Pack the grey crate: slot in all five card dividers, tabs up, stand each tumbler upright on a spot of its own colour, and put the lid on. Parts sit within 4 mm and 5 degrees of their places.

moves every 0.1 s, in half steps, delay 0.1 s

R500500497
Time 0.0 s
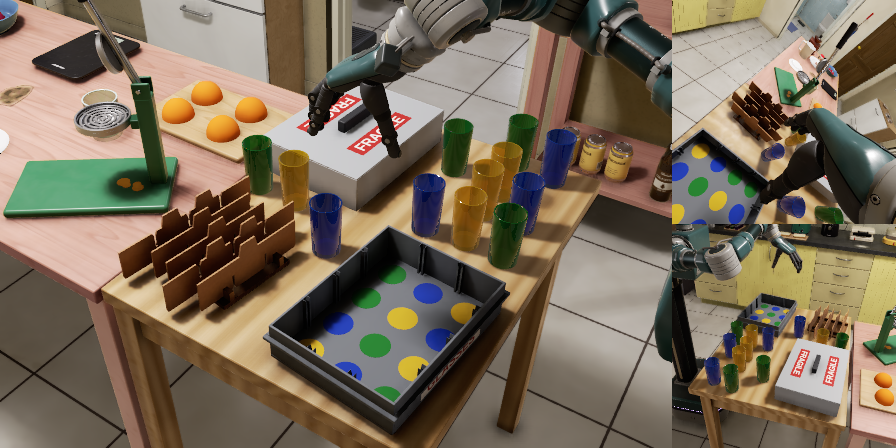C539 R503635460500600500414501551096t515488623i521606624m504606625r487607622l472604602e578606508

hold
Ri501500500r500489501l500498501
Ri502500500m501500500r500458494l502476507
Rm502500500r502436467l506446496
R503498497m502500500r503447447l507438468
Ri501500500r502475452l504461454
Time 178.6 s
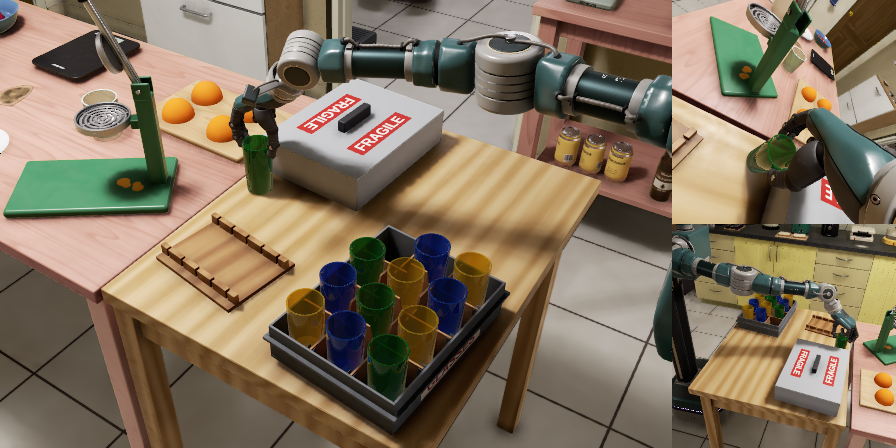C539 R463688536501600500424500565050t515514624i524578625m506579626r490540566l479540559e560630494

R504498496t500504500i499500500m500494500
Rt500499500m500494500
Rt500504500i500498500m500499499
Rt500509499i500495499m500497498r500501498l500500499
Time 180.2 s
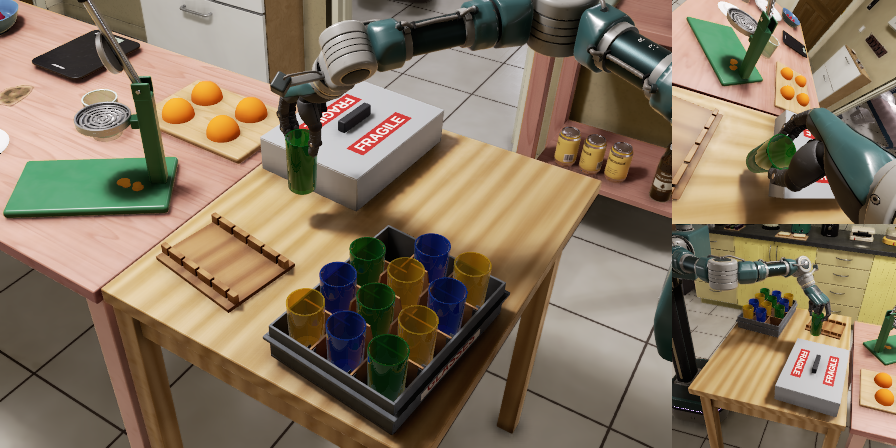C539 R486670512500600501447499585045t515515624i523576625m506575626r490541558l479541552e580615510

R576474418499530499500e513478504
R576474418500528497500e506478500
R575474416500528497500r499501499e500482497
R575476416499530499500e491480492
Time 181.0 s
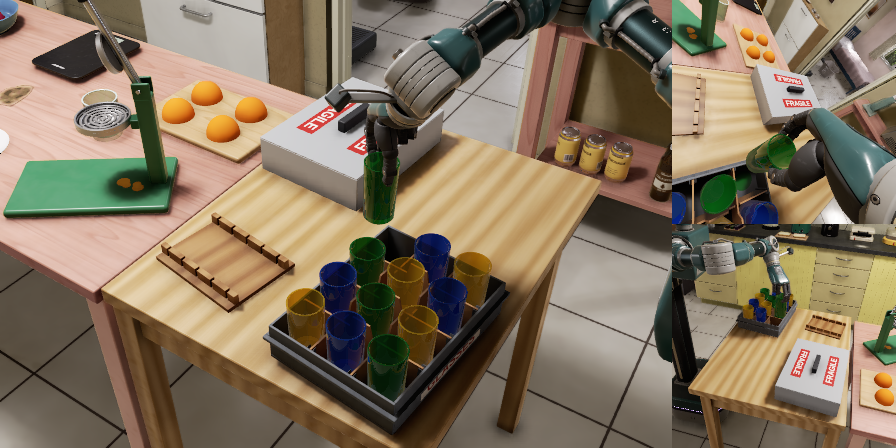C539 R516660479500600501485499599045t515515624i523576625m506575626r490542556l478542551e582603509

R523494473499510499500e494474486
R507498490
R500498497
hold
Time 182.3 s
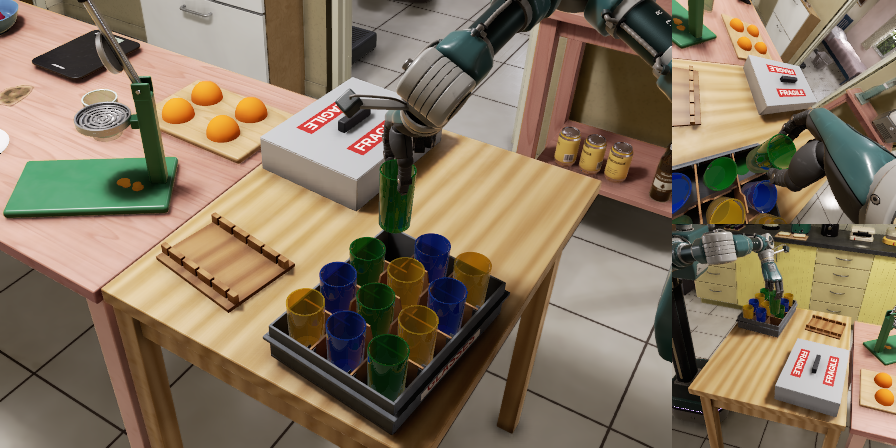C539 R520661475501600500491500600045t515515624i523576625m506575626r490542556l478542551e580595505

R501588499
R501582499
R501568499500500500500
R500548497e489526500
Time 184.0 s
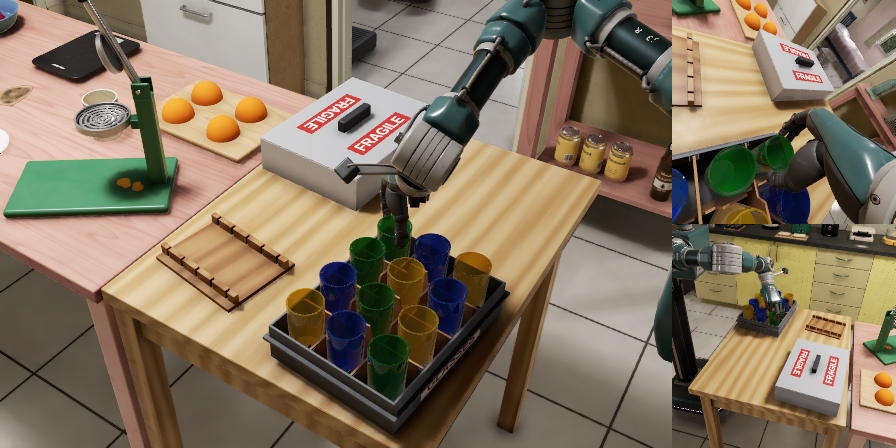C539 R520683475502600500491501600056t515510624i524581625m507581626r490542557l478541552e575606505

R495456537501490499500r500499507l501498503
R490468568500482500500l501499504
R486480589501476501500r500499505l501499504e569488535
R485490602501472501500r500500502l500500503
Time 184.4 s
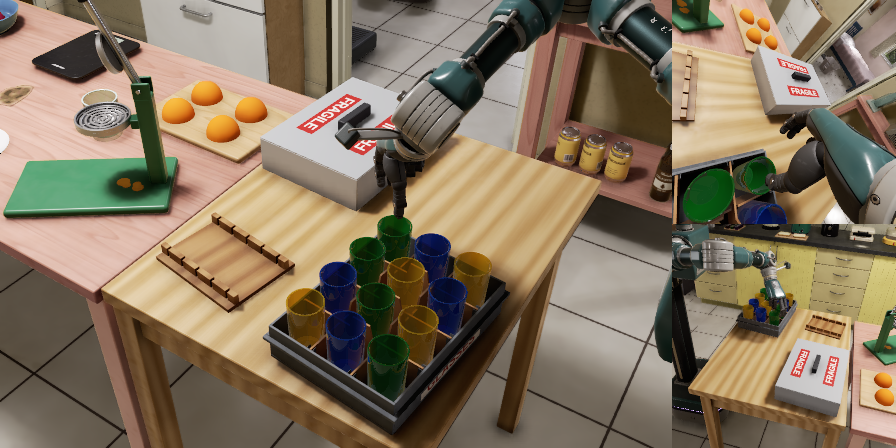C539 R519675486502600500481501598066t515506624i524587625m507587626r490540564l479539557e583601509

R484496604501472501500r500500501
R484502604500472500500r500500501l500500501
R485504605501472501500
R484506604501472501500e548516519
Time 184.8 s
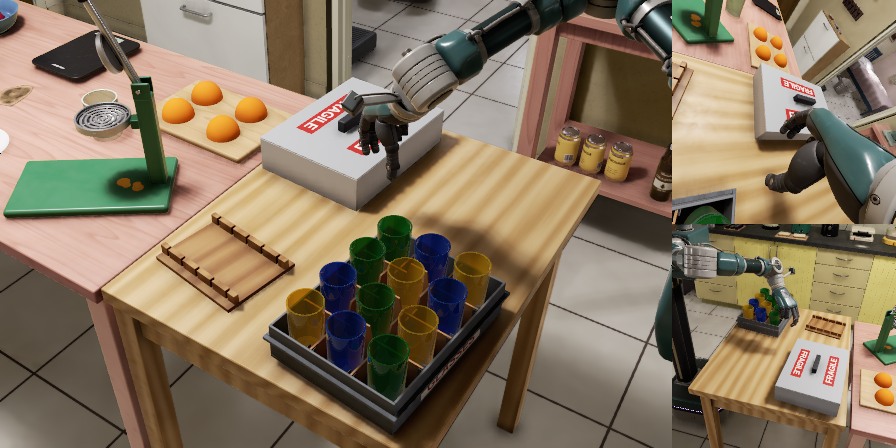C539 R516675508502600500462501592066t515506624i524587625m507587626r490540566l478539559e597603515

R484508604501472501500e541514515
R484508604501470501500e533518512
R487510604501470501500e526524511
R484508604500472503500e513522507
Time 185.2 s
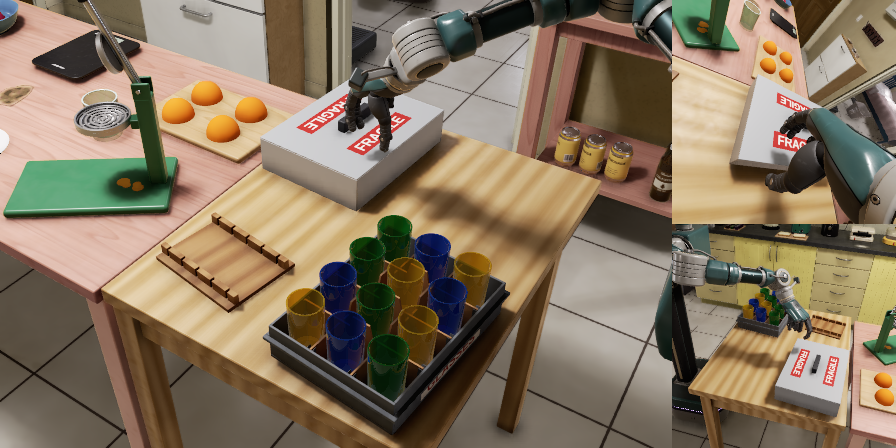C539 R512677531502600500443501582066t515506624i524587625m507587626r490540566l478539559e605606519

R484508604500472503500
R482508602501472501500
R484508598501472501500
R486508581500478503500
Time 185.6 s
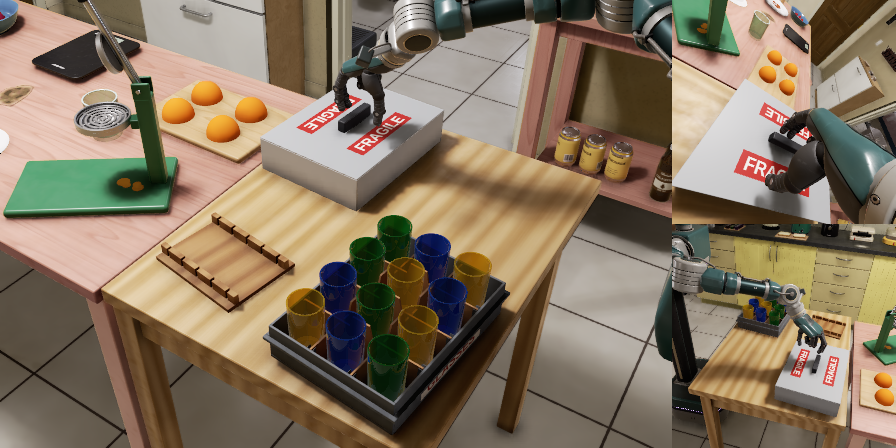C539 R509679553502600501428501569066t515506624i524587625m507587626r490540566l478539559e607610520

R490506560500484503500
R495502528
R499500507500496500500
hold
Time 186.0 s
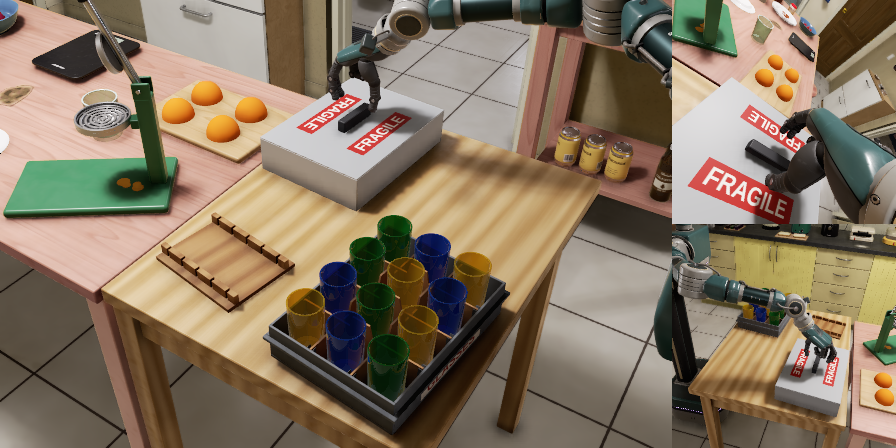C539 R507680564500600500421500562066t515506624i524587625m507587626r490540566l478539559e603615520

hold
R501516493t500503500i500497500m500497500
R503534494t500505500i500495500m500495500
R503542494i500495500e490514499
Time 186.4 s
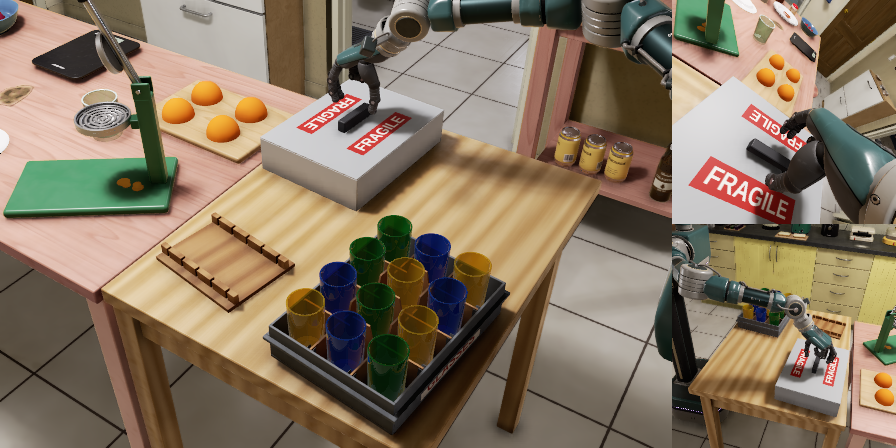C539 R507683564501600500421501561063t515508624i524585625m507586626r490540566l478539559e602616520

R501536496t500505500i500495500m500495500
R501520496t500504500i500495500m500495500
Rt500504500i500495500m500494500
Rt500504500i500495500m500494500
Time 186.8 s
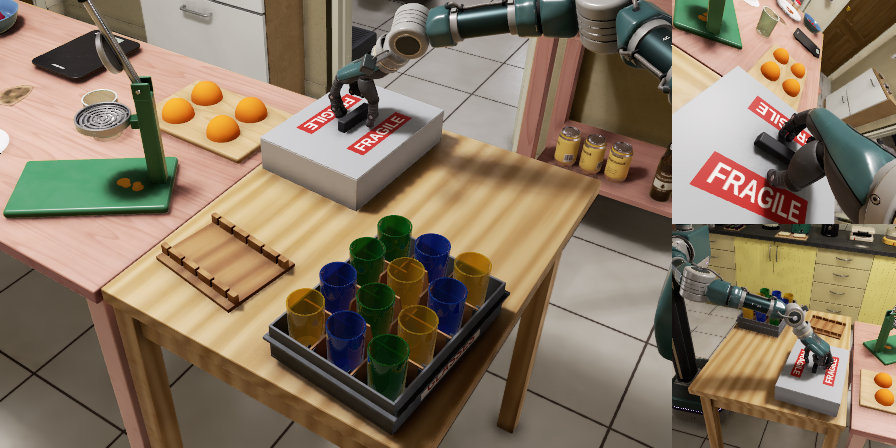C539 R508689564501600500421501561051t515513624i524579625m507579626r490540566l478539559e601618519

Rt500504500i500495500m500494500
R500498497t500504500i500495500m500494500
Rt499504500i500495500m500494500
Rt499504500i500495500m500494500
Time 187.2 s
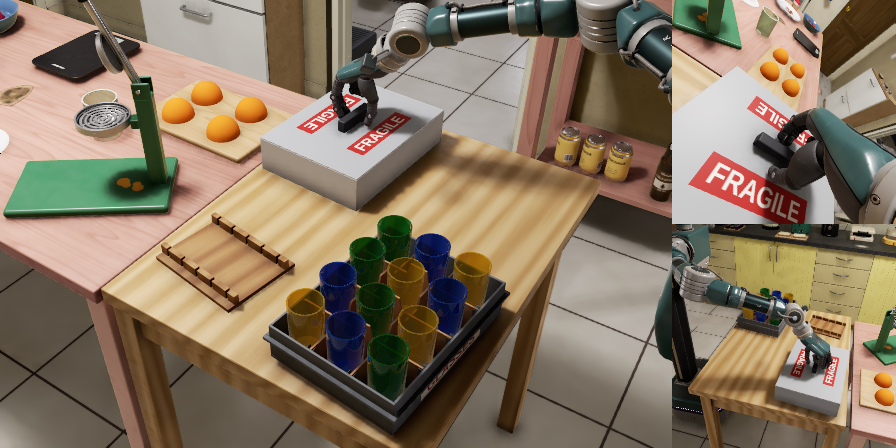C539 R508689564501600500421500561040t516518624i524573625m506572626r490540566l478539559e601618519

Rt500504500i500495500m500494500
Rt500505500i500495500m500494500
Rt500505500i500495500m500494500
Rt500505500i500495500m500494500
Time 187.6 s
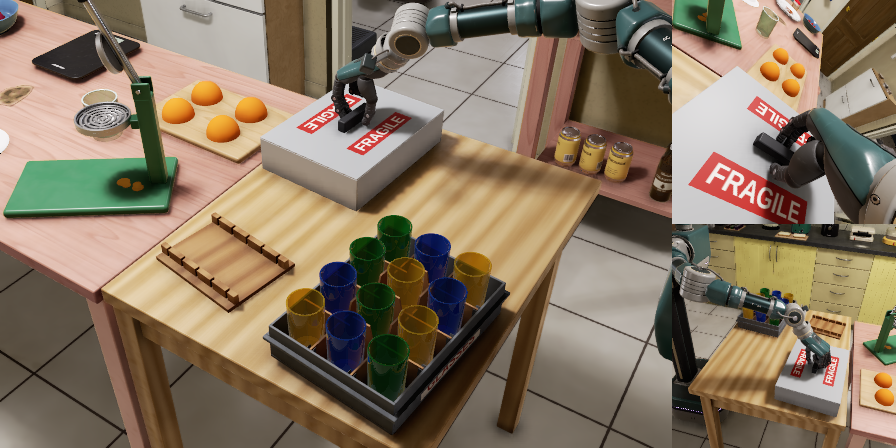C539 R507689564501600500421500561028t515523625i524567625m506565626r490540566l478539559e601618519

Rt500505500i500495500m500494500
Rt500505500i500495500m500499499
Rt500505500i500495500
Rt500505500i500495500
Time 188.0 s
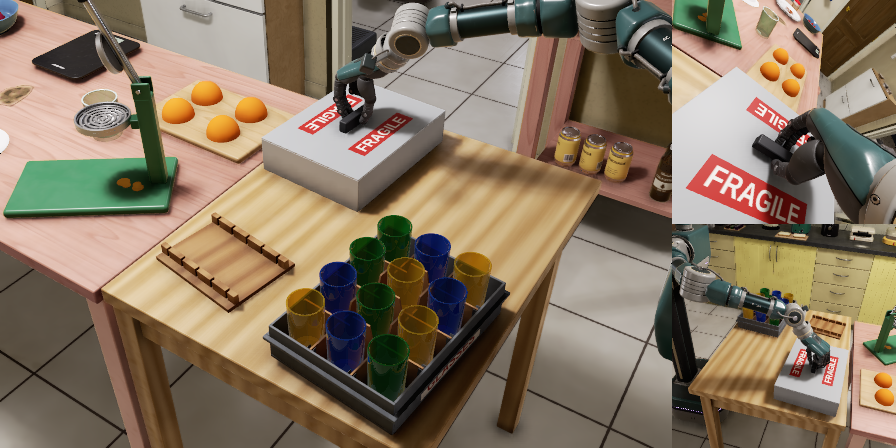C539 R507689564501600500421500561017t515528625i524561625m506560625r490540566l478539559e601618519

Rt500500499i500495500
Rt500505499i499498499m500498500
Rt501514496i499494497m499494498r500500497l501501498
Rt502522493i498492496m499491496
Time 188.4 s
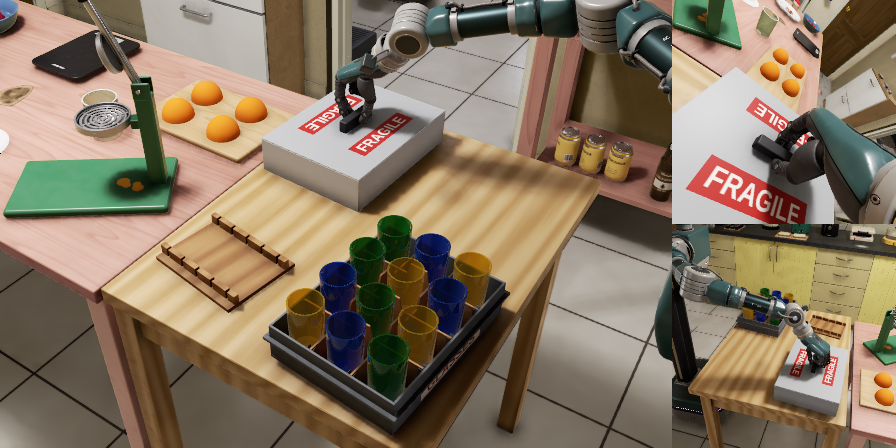C539 R507689564501600500421500561015t515529624i524559626m506560625r490540566l478539559e601618519

Rt502522492i498490496m499491496r500500497l501501497
Rt502521493i498489496m500491496r500500497
Rr500500497l501500498
R503496497r500500497l500500498
Rr500500497l500500498
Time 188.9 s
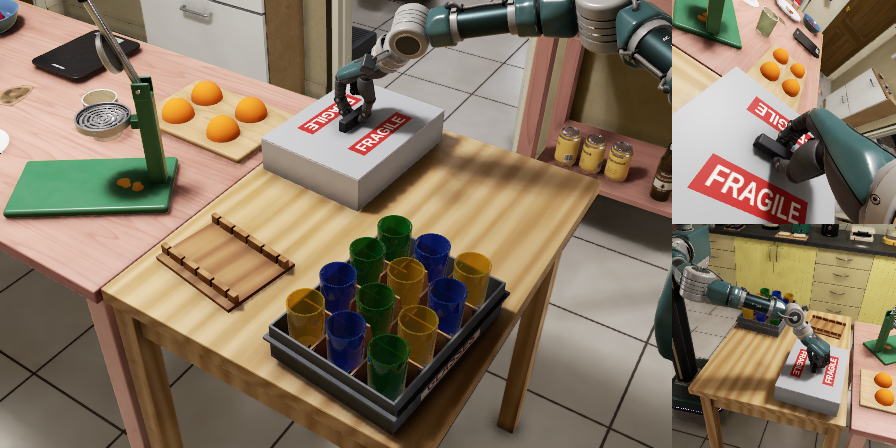C539 R507689564501600500421500561012t515532624i524559625m506559624r490540562l479540556e601618519

hold
Rr500501497l500501498
hold
hold
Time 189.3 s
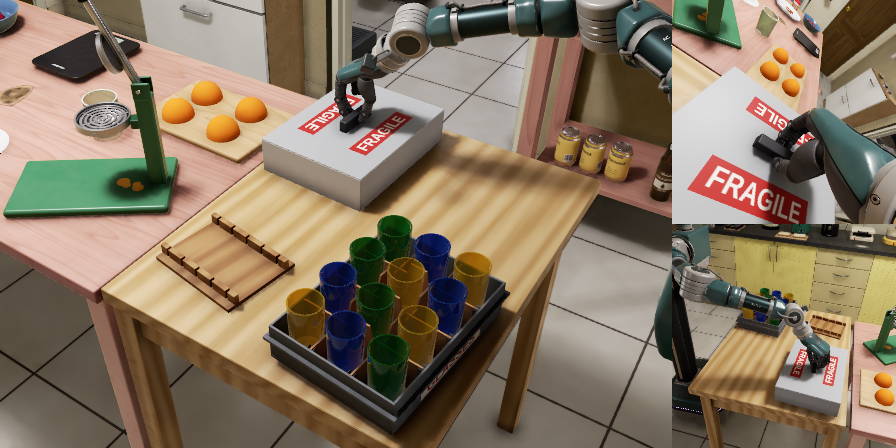C539 R508689564501600500421500561012t515532624i524559625m507559625r490540558l478541553e601618519

Rl501498501
hold
hold
Rl501499501
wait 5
R501470496
R501442490
R502416472
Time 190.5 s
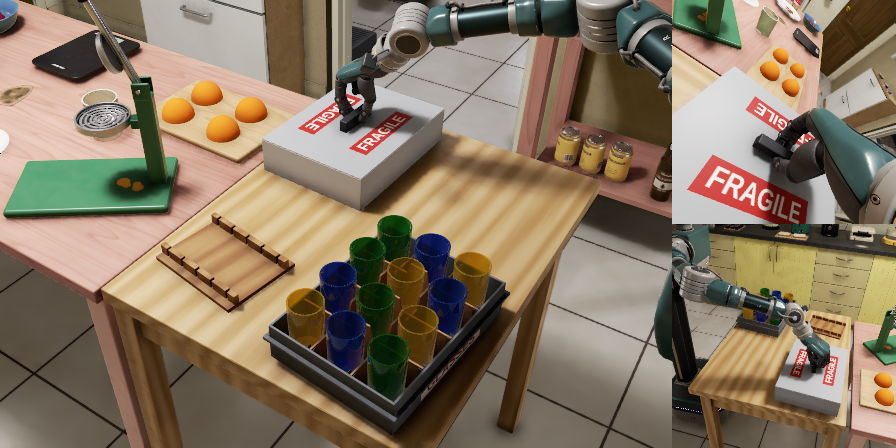C539 R508688564501600500421501561012t515532624i524559625m507559625r490541558l479538554e602618520

R506410450
R507414429503502500500e528454499
R508430414e527458498
R508444402e523464497
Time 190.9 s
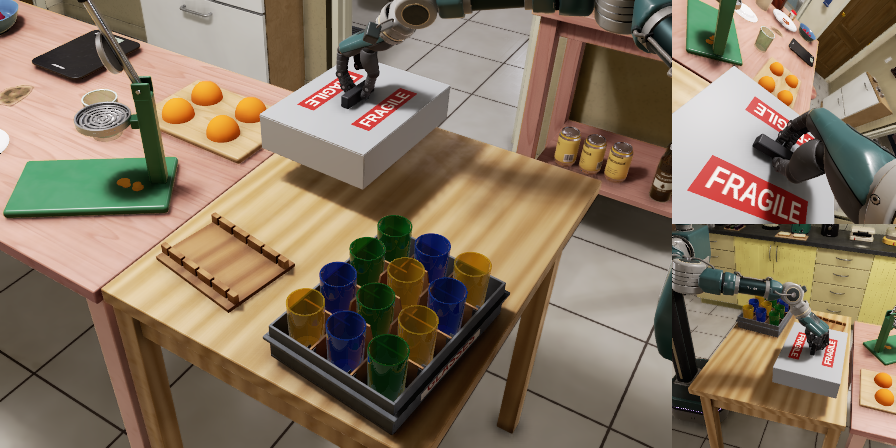C539 R508670555500600501421500562012t515532624i524559625m507559625r490541558l479538554e608609520

R508456397e517472497
R509464392500500500500e514478497
R511470391e504480496
R509476389501500499500e500478494
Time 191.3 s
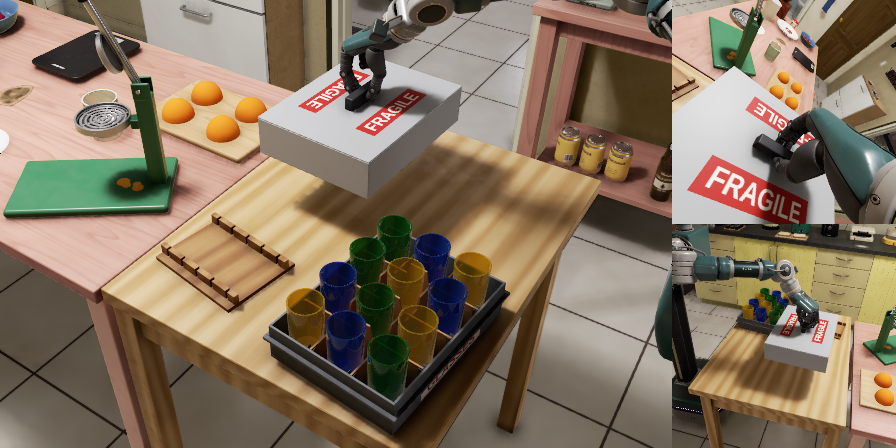C539 R510661535500600502422499562012t515532624i524559625m507559625r490541558l479538554e612603519

R508480388501500499500e489478492
R508484388e484476490
R510486388500502500500
R510488388
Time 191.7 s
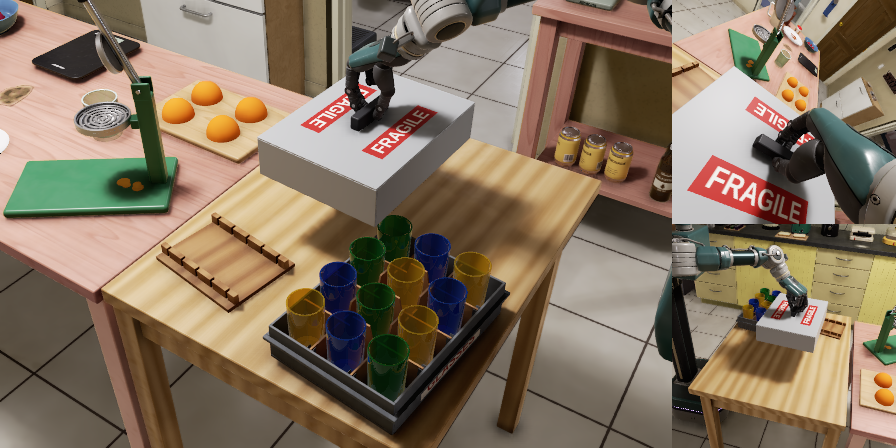C539 R511657512500600503422498562012t515532624i524559625m507559625r490541558l479538554e611598518

R509492387
R508494388501500499500e456474480
R509494387e450470474
R509496387e444470469
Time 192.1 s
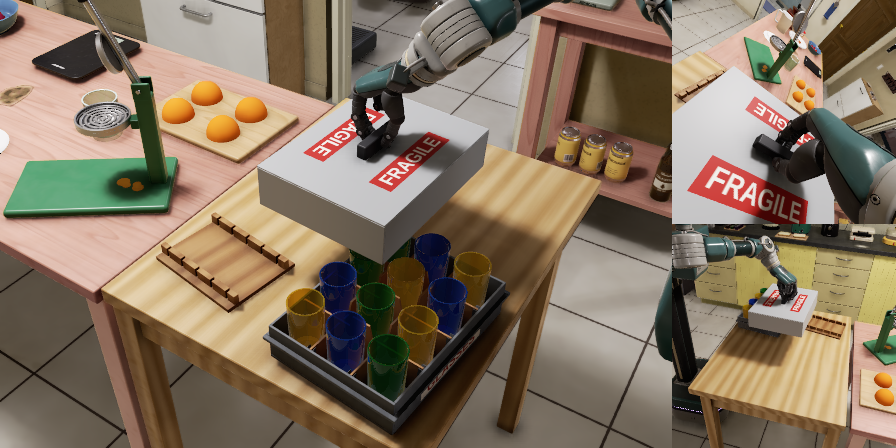C539 R513655489500600503423498563012t515532624i524559625m507559625r490541558l479538554e603593514

R510496388500500500500e440472464
R510498388501500501500
R510500388
R509504389501502499500
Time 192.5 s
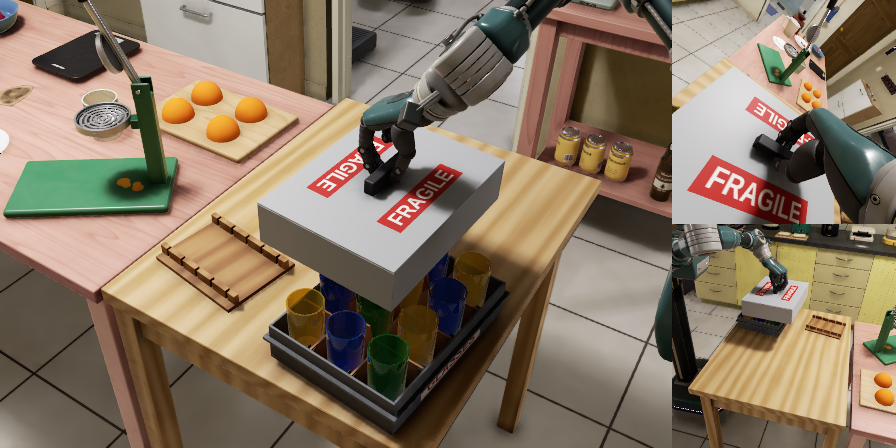C539 R515654466499600504423497563012t515532624i524559625m507559625r490541558l479538554e590586507

R508506394e428480439
R507512415e441488449
R506516442e460498464
R504512473
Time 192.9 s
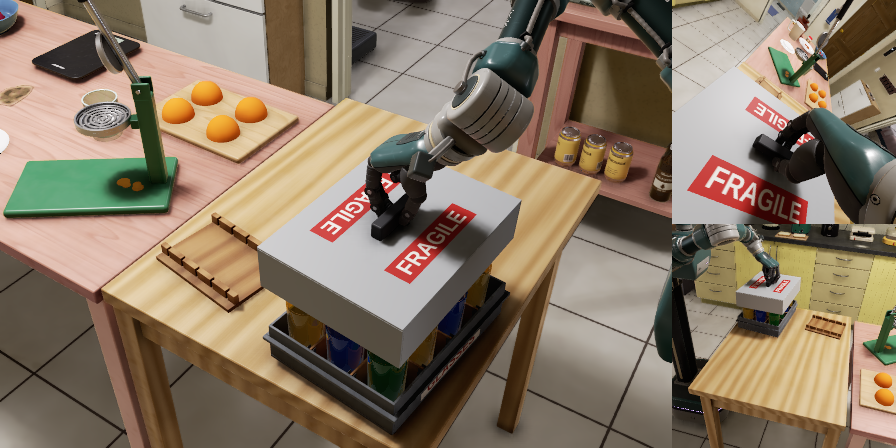C539 R516656445500600506423496564012t515532624i524559625m507559625r490541558l479538554e575583495

R501504490
hold
hold
hold
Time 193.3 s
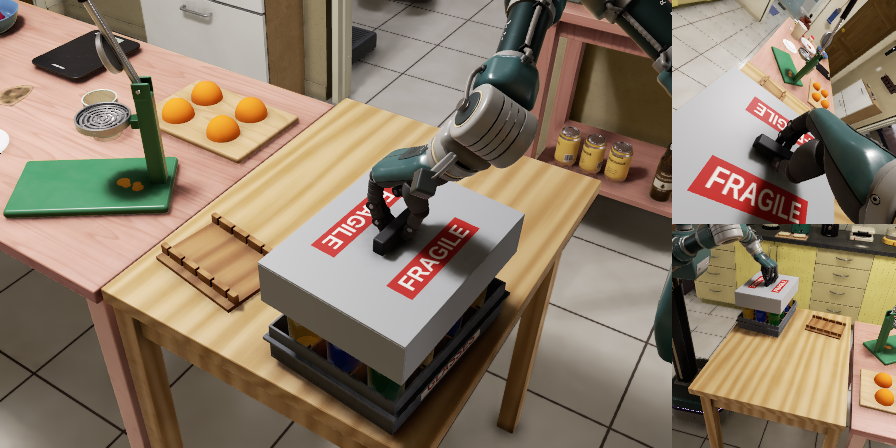C539 R517658442500600505423497564012t515532624i524559625m507559625r490541558l479538554e573583492

hold
hold
R500500497
hold
hold
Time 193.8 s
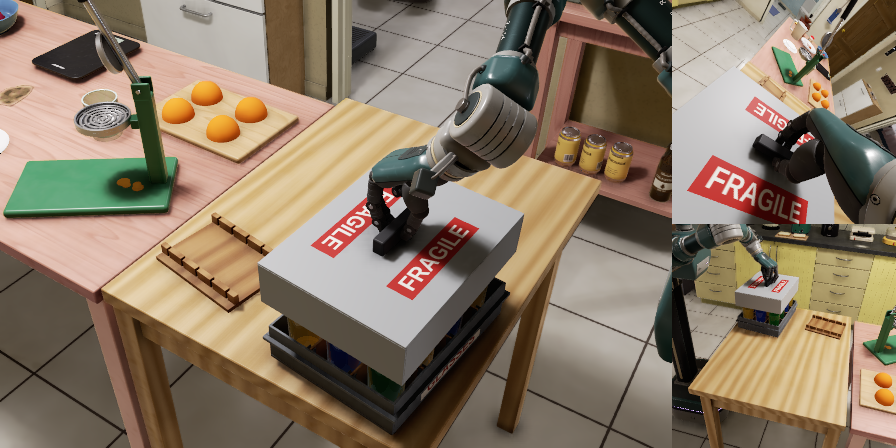C539 R516658442500600505423497564012t515532624i524559625m507559625r490541558l479538554e573583492

hold
R504504499503502503500
R506510497503506503500
R506520494
R503530494503502500500
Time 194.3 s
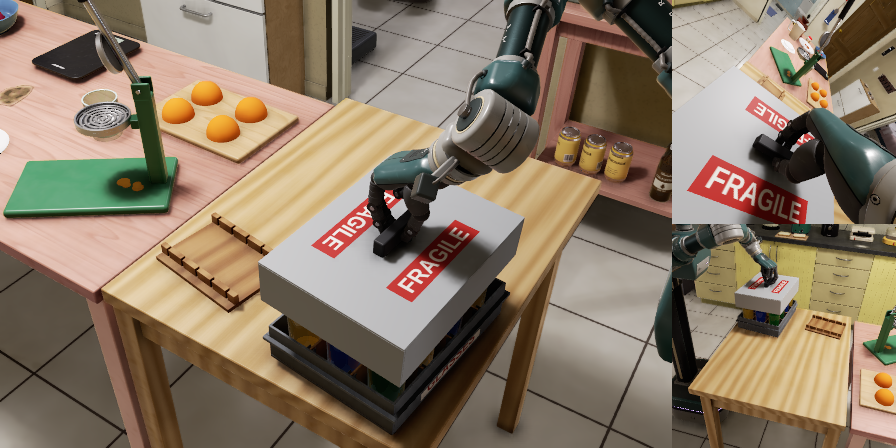C539 R517659442499600506425495565012t515532624i524559625m507559625r490541558l479538554e572583492

R501536496
R501536496
R501528496
R501522496
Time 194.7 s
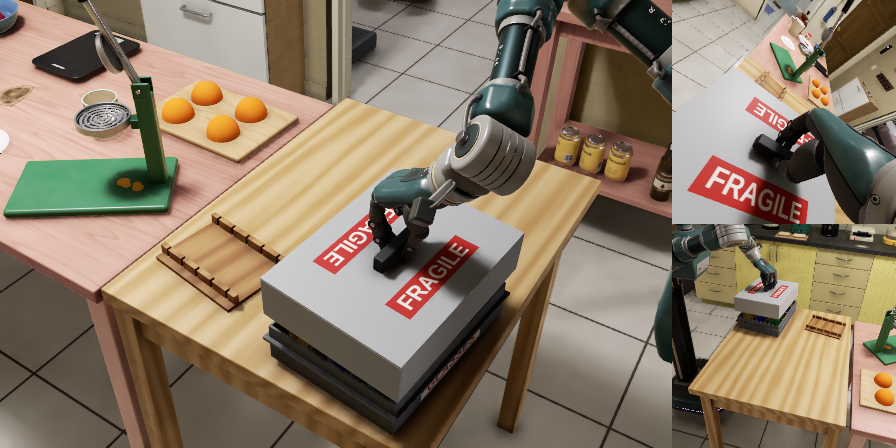C539 R517666441499600507425494566012t515532624i524559625m507559625r490541558l479538554e568587491

R500518497
R500516497
R501510504
R500506511e507500507
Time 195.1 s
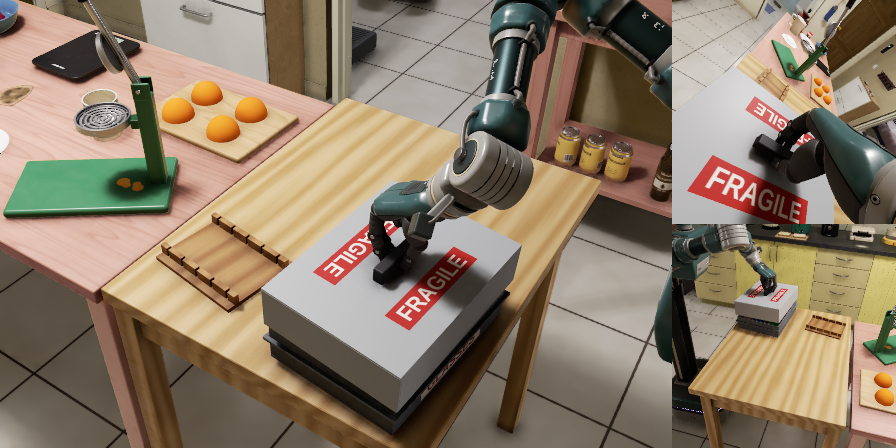C539 R517671441499600507425494566012t515532624i524559625m507559625r490541558l479538554e566590490

R499506513497500500500e510500510
R499508507496500499500
R499510504496500499500
R500510503496500499500
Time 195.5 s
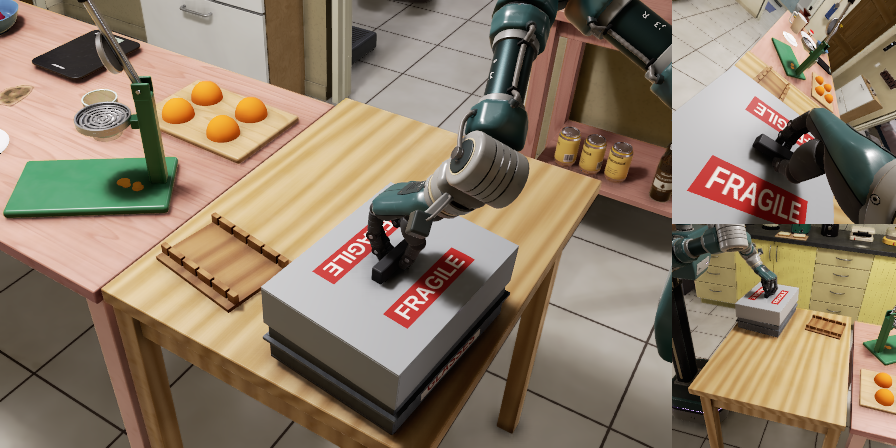C539 R517673444499600506425496566012t515532624i524559625m507559625r490541558l479538554e568590492

R500506500496500499500
R500502497497500500500
R500500494
hold
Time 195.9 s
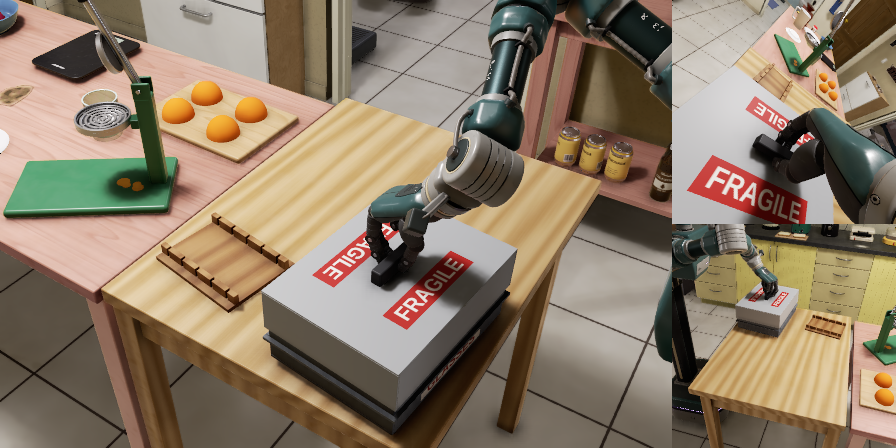C539 R517674444500600503425498566012t515532624i524559625m507559625r490541558l479538554e568592494

hold
hold
R501506499
R500514497497500500500
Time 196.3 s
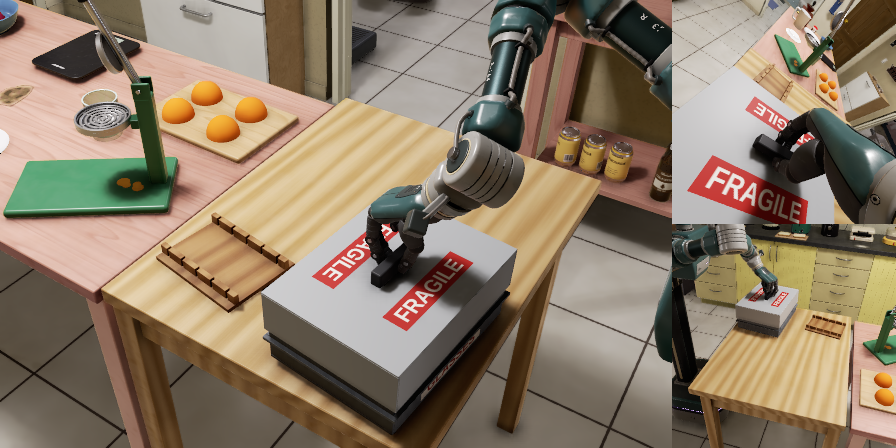C539 R517675444500600503425498566012t515532624i524559625m507559625r490541558l479538554e568592494

R500518497
R499516499
hold
hold
